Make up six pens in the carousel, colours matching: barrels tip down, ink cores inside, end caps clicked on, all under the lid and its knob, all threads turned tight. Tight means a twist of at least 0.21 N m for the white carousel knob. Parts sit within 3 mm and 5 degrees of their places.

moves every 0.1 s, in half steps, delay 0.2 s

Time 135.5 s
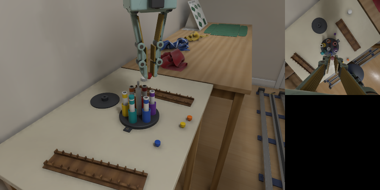C531 R504554381500600499596500529016e568381345

R492556533505506502500
R496536513
R499514503
hold
hold
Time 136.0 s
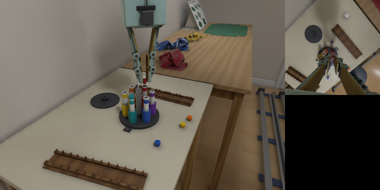C531 R501566393500600499597500523016e562389352

R500502500
R500506500
R500510500
R500512500
R500512500
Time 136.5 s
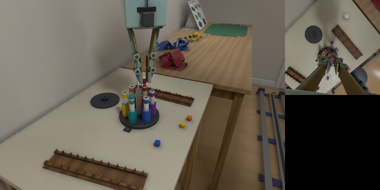C531 R501566393500600500597500523016e562389352

R500512500
R500512500
R500510500
R500510500
R500516500
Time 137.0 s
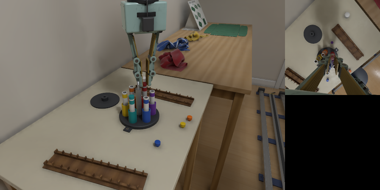C531 R501569393500600500597500523016e560390353

R500518500
R500500500
R500500500
hold
hold
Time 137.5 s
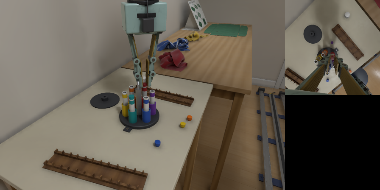C531 R501569393500600500597500523016e560390353

hold
hold
R500500500500500500511
hold
hold
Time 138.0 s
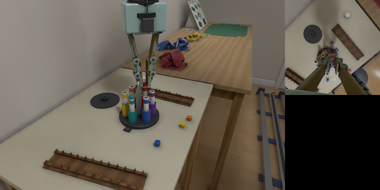C531 R501569393500600500597500523017e560390353

hold
hold
hold
R499482503
R496466506500498500500
R491468522500490500500
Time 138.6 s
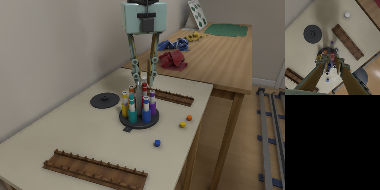C531 R501568393500600500597500523027e561390353

R481490543500480500506
R475520557500468500500
R473538563500456500500
R478562554500450500500
R484578539501450502500
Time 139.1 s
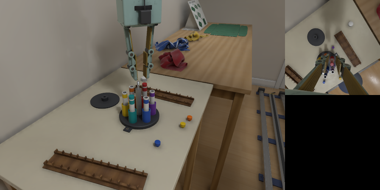C531 R496568404500600499590500544033e559394359

R492578520504462503500
R496564509504474503500
R499538503
hold
R502500499
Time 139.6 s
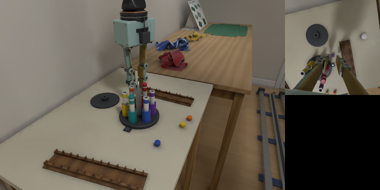C531 R494584409501600499573500568033e552407367

R500500500501500502500
hold
hold
R500510500
R502520499
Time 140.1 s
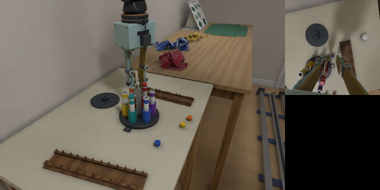C531 R494584409500600500573501568033e552406367

R500528500
R500528500
R498526501
R500524500
R500516500
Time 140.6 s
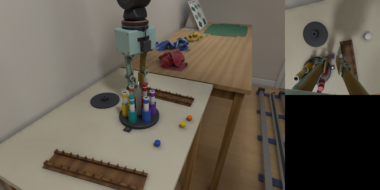C531 R494591409500600499573500568033e550410368

R500510500
hold
hold
R500498500502498499474
hold
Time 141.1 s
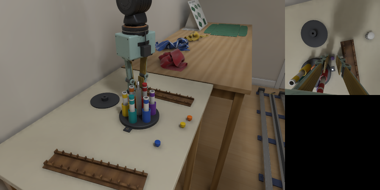C531 R494593409500600500573500568033e549412369

R499500498500500500500
hold
hold
hold
hold
